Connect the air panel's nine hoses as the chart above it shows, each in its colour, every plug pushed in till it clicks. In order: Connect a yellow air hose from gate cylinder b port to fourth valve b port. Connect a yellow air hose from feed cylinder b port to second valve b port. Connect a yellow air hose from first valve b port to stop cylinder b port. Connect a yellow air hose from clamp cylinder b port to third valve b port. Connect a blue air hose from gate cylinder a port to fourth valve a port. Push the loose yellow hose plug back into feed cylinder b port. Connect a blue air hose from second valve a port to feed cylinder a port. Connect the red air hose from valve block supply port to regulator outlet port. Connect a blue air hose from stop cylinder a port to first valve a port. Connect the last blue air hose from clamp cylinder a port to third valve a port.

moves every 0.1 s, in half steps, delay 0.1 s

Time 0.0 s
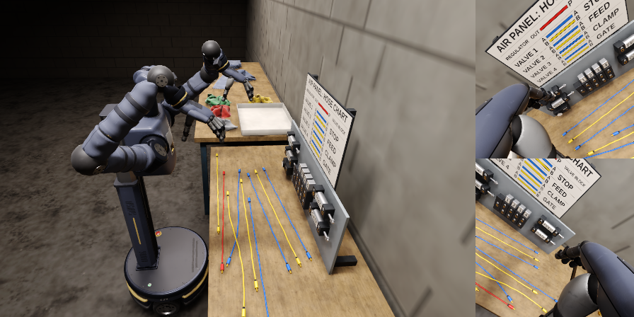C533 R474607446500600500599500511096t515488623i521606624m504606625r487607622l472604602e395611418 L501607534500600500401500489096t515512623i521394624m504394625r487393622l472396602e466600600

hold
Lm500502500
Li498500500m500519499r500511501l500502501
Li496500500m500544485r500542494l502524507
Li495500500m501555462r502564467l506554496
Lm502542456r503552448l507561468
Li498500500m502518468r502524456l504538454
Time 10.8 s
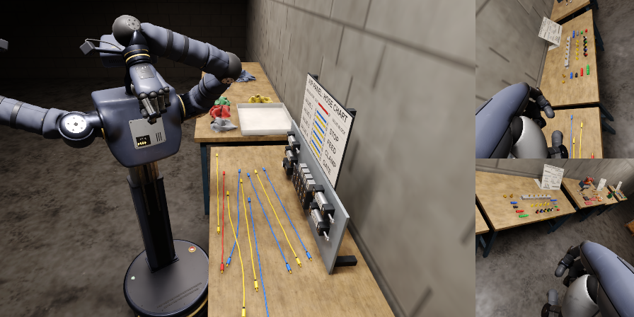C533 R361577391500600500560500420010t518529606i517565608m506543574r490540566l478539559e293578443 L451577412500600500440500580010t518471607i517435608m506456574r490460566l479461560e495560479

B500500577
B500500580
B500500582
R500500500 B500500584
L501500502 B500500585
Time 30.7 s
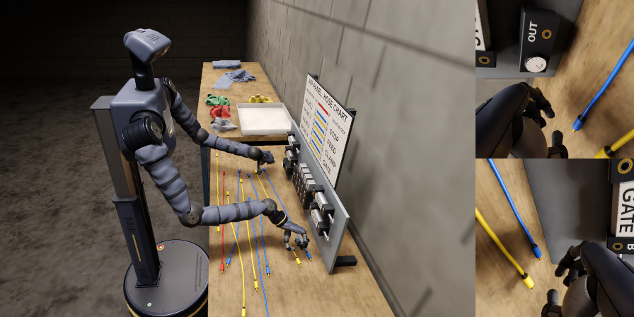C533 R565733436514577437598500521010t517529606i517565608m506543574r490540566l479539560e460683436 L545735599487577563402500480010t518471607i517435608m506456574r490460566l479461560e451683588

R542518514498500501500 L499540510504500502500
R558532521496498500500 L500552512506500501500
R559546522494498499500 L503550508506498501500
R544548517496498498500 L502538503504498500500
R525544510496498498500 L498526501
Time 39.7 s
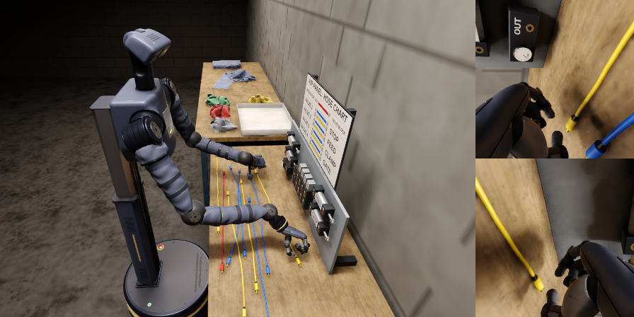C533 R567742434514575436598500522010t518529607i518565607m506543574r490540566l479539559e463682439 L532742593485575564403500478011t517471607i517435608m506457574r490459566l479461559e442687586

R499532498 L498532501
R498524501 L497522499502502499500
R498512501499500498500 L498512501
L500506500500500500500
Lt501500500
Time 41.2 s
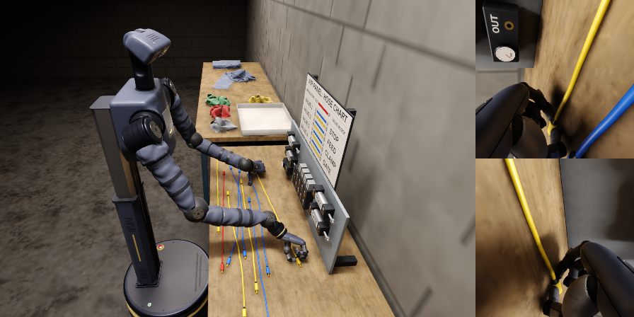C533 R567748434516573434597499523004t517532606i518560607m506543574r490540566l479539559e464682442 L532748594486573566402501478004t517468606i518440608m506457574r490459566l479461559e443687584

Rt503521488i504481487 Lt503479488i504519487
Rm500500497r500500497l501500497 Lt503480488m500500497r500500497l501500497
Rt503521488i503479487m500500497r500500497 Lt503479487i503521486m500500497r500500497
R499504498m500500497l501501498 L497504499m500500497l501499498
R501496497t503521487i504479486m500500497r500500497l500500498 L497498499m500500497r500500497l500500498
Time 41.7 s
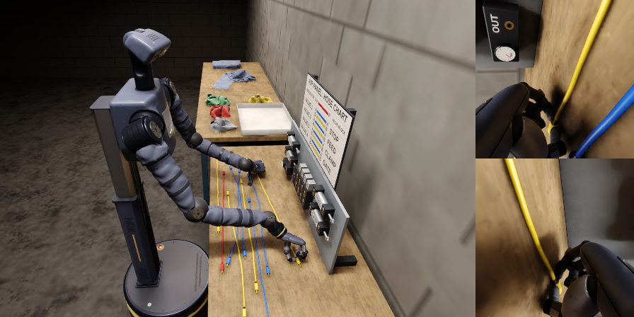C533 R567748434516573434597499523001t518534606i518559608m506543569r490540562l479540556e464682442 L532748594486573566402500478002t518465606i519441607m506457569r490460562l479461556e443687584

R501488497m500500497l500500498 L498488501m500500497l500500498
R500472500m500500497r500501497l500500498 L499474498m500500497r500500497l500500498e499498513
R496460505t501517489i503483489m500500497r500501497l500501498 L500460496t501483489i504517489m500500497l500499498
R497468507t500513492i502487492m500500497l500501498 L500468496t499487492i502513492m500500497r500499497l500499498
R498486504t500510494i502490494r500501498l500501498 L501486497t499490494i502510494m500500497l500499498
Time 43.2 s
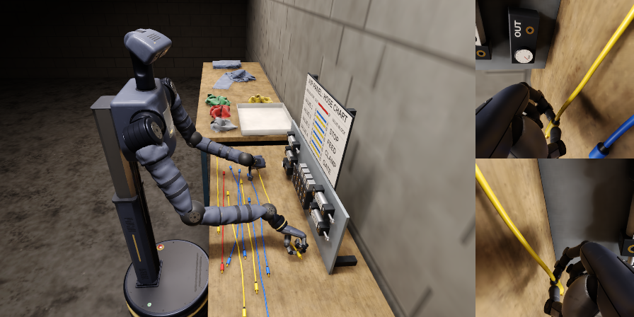C533 R566734435516573434597500523002t517535606i520558608m507545562r490543556l478542551e459683436 L531734592485573566402500478002t518466606i518442608m507455562r490457556l478458551e441687588

R476400510495500503500t503513493i500487491 L489400467506500501500t502487493i503513492
R479404511487500506500t504515492i502485490 L491404456514500503500t502485492i503515491
R480414510479496508500t503517490i502484489 L496414448522506505500t502483490i504517489
R482426509473490510500t503519489i499482487 L498428444528514506500t502481488i504519487e533490484
R482438509473486510500t503521487i503480486 L501440441529520505500t502479487i504520486
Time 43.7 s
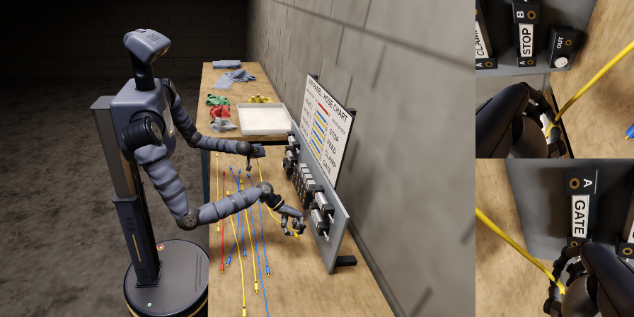C533 R560709438515566427597506525002t519535606i519558607m506545563r490543556l478542551e459682431 L529709581486565575402500482002t518465606i518442608m507455562r490457556l478458551e446686585

R484446508476484508500 L502446440528524504500t502480488i504519487
R485452507480482506500t502518489i504484489m500500499 L505454436525526503500t502483490i503517488
R487456506482480504500t501513493i503487492m500500498r500501499l500501499 L509458431522530501500t501487493i502513491m500500499r500500499l500500499
R489460505483476503500t501509496i502491495 L512462424516534499500t501491496i501510494
R490464504487474501500t500509495 L515466422510534501500
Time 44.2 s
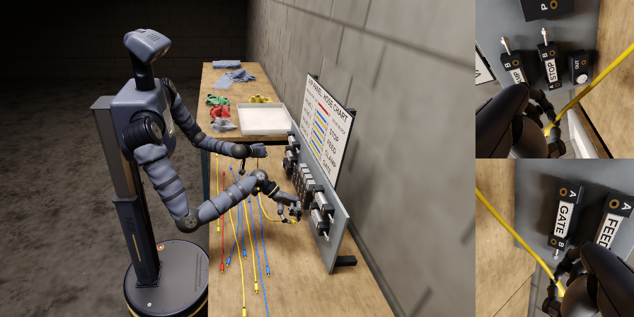C533 R557695439525551418590518539002t520535606i518558607m507545562r490544555l478542550e459680425 L531695564506546589400500507001t517465605i521442608m507455562r490457555l478458550e452685581

R492470503490472499500m500500501l500500501 L514472420504536500500m500500501l500500501
R494474501492470498500 L517476418502538499500e517492489
R496480500494470499500 L519484422500538500500t501490495r500500501e518490491
R498484501497470499500r500499501 L522488422500538500500e515490490
R500488500497470499500 L523494424498538501500t502487494i503513492l501500500e515492490
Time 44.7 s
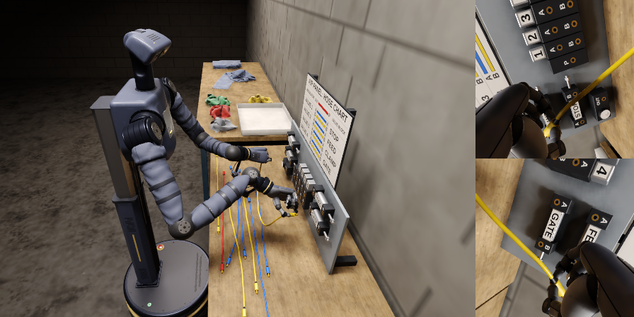C533 R556687440547544424577521560002t519534606i519558607m506545562r490544555l477543550e454675413 L537688543536542583408499540002t517465606i518442608m506455562r490457555l477458551e456682577

R503492501497470499500t500510495i501490494l501499500 L524498426498538501500t502485492i503515490
R504498500500470500500t500509496i501491495 L526502429500538500500t503483491i504516489
R506502499500470500500t500510495i502490494 L528506431499538498500t503481489i504518487
R508506497499470498500 L527512434498538501500t503479487i504520485
R509510499499470498500t500509496i502491495 L529516437498538501500
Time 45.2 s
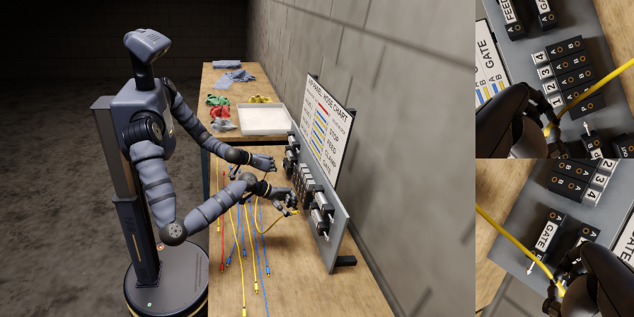C533 R558686441567543439557522579002t519534606i518558607m506545562r490543556l478542551e451668402 L545689522562542566427499569001t518465605i518442607m506455562r490457556l478458551e460680575

R512512500500468500500 L532520438497538499500t503478487i505521485
R516516499502468503500 L532526442497538499500
R518520498506468506500t501512494i502489493 L534530446498538501500
R519524500510466508500t501514492i502487491 L536536452498538501500e527478509
R519526500511468510500t501516491i502485490 L533536458498534504500
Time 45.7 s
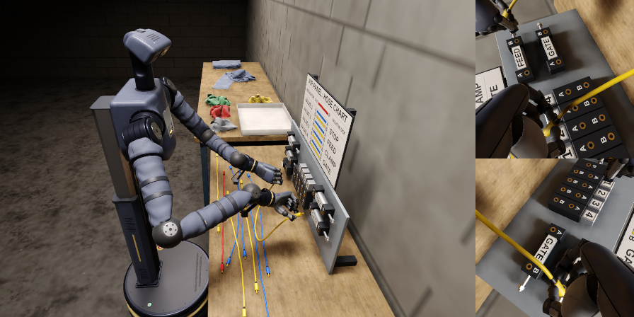C533 R561690441580545459535522591002t519534606i519558608m506545562r490543556l478542551e451659394 L554694507579542544452499588001t518464606i518442608m506455562r490457556l478458551e464677575

R518526498512472511500t502518490i502483488 L530534469495530510500
R517524497513476513500t502520488i502481486 L526532474493526516500
R517522497511482514500t503521487i503480485 L523532483494522520500
R517522497511484514500e527488509 L519530486493520523500
R517524501512482516500t503519489i504482487 L520532487493518526500
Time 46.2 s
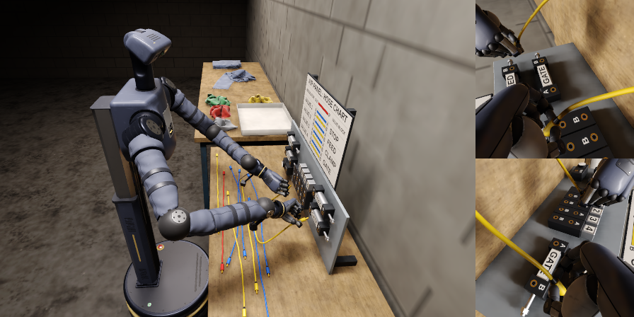C533 R567698442581557485509514599002t518535606i519558607m506545562r490543556l478542551e461645390 L562705496582554519478499598001t518464606i518442608m506455562r490457556l478458551e474668576

R518528503513482518500t502515492i503485490m500500499r500501499 L522538486493518530500
R519530504513484518500t501511495i502489494l500501499 L524542490495516529500
R518534503511488517500t501508496i502491495 L525544494497512525500
R518534503510492515500 L522544498497508521500
R515532502506496510500t501509496m500500501l501500501 L519538500497504514500e512480459
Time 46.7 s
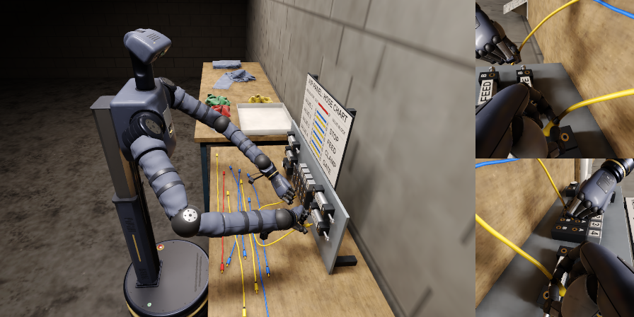C533 R572707442572569503494503600002t518535606i519558608m507545561r490544555l478543550e468652400 L568716493569572506492499600001t518464606i518442608m506455562r490457556l478458551e486653570

R513528501503498505500 L513534501498500508500
R508516502 L503524501t503481489i505520486
L500508500t502484491i504517488r500500499
Lt502489495i503514492m500500499r500499499l500500499
Lt501491496i502512493
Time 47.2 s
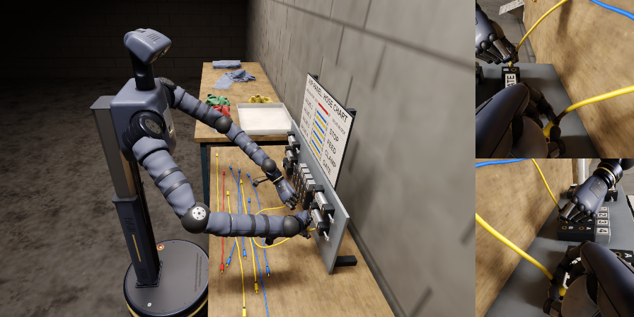C533 R574712443569572506492500600002t518535606i519558608m506546562r490544555l478542551e471654404 L570722493565576505493500600001t518464606i518442608m506455562r490457556l478458551e485653564

hold
R500502500499500503500 Ll500500501
R504508500499498510500
R507512500498494515500
R510506501499496513500
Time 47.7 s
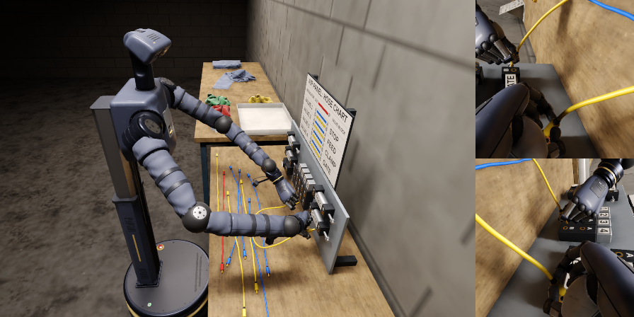C533 R575713443566575506491500600002t518535606i519558608m506546562r490544555l478542551e474654407 L570722493565576505493500600002t517465606i518442608m507455562r490456555l477458551e485653565

R508502502
R507500500500500500500
R507498500
R507498500
R508498502
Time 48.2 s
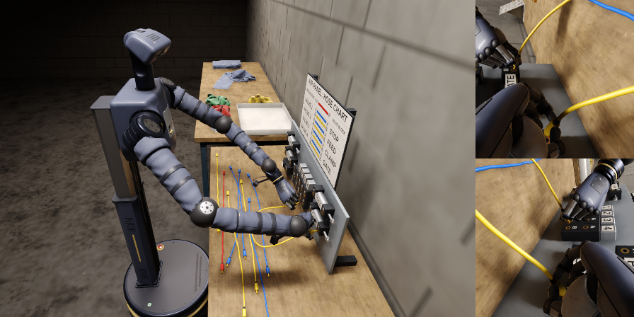C533 R577714443563577507490500599002t518535606i519558608m506546562r490544555l478542551e477653410 L570722493565576505493500600002t517465606i518442608m507455562r490456555l477458551e485653565

R506494501500500507500
R504490500498500515500
R504488500497500518500t501510495i501490493r500499501
R504488500498500515500t501512494i502488492
R504490500t502515492i503485490
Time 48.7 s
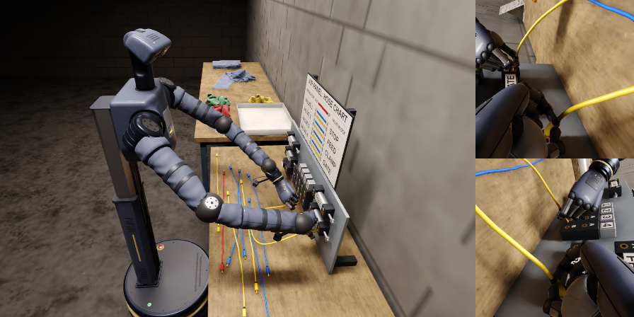C533 R578712443555583506489500599002t518534606i518558607m506546562r490543556l478542551e482650413 L570722493565576505493500600002t517465606i518442608m507455562r490456555l477458551e485653565

Rt502517491i504484489
Rt502519489i504482487
Rt502521487i504480485
hold
R506498499501502494500
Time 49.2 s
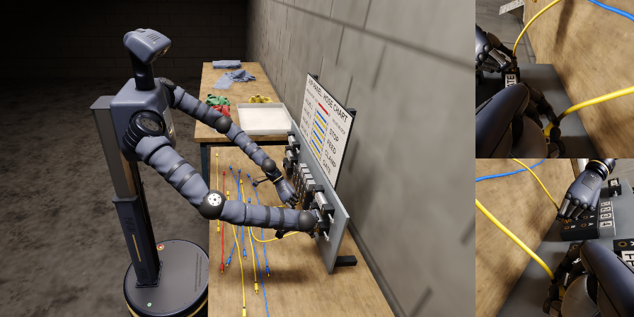C533 R578712443553585506489500599002t519535606i518558607m506546562r490543556l478542551e483649413 L570722493565576505493500600002t517465606i518442608m507455562r490456555l477458551e485653565

R512496497501502483500
R518496496503500475500
R520496494503500470500
R520494494503502475500
R517494494
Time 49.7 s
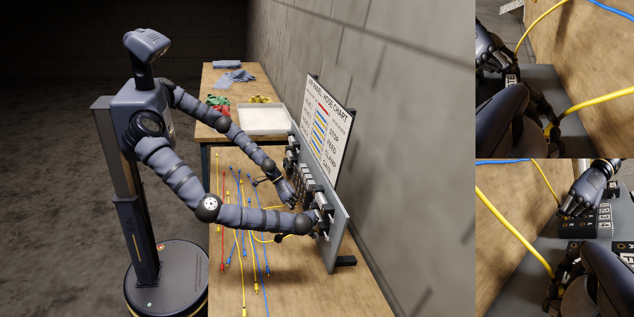C533 R580712443566575507489500599001t520535605i519558607m506546562r490543556l478542551e478654412 L570722493565576505493500600002t517465606i519443608m507455562r490456555l477458551e485653565

Rt500520489
hold
hold
R501494497t500516491i504483488e495494489
R490496499t499506497i501492496e486496478
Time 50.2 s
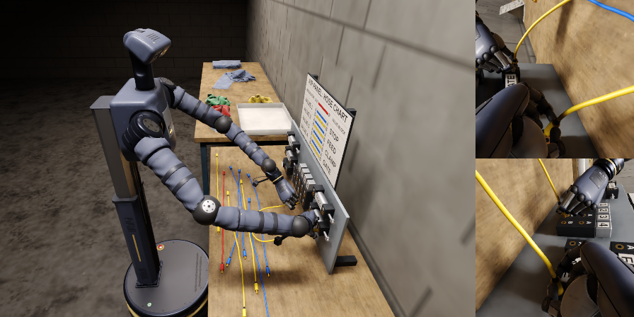C533 R581712443568573507489500599001t520536605i519559608m506546562r490543556l478542551e478654411 L570722493565576505493500600002t517465606i519443608m507455562r490456555l477458551e485653565

R477498498t500499500i500501500
R466498498t500498500
R470498497
Rt500499500i500502500m500499502r500499502l500499501
Rt499500501m500499506l500499502
